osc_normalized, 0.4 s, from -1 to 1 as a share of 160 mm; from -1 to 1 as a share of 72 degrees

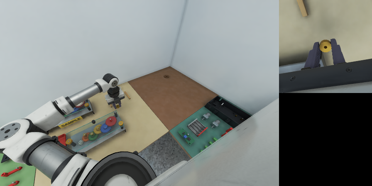R 671 -69 63, 0 0 -100, 11 -99 0, 25. Base. Camera 243 -35 593, 64 -31 -71, -43 -90 0

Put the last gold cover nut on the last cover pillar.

[-0.073, 0.029, 0.276, 0.001, -0.003, 0.466, 1.00, 0.000, 0.000, 0.000]
